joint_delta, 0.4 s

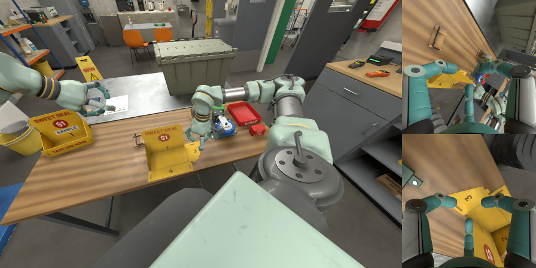R joints 78 73 -87 124 -123 95 119, 376 -337 902, 1 11 -99, 13 99 11, 49, tips 0 -32 133, 28 16 133, -28 16 133. L joints 95 9 -82 60 -90 73 -19, 633 -109 1101, 13 -67 -74, 64 -51 57, 46, tips 0 31 133, 27 -16 133, -27 -16 133. Torso joints 370. Base. Head -45 47. Camera 83 -58 1404, 48 -48 -73, -70 -71 0

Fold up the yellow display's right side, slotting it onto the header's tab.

R436489484496472425520499t500500500i500500500m500500500 L469497471670402369546499t500500500i500500500m500500500 B500500500
